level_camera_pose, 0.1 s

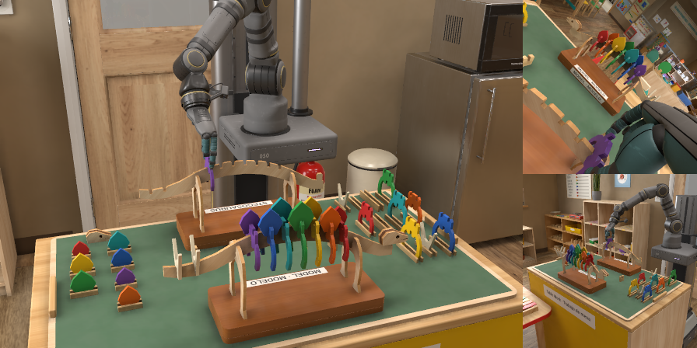R -115 457 1163, 0 100 1, 30 1 -95, 27, tips 13 12 104, 13 67 105, 5 37 56. Base. Camera 653, 0 39 92, 100 0 0
R471614541500600501530501405027t500500500i500500500m500500500 B500500500

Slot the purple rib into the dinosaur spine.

R471616541500600501530501405012t501506500i500495500m500500499
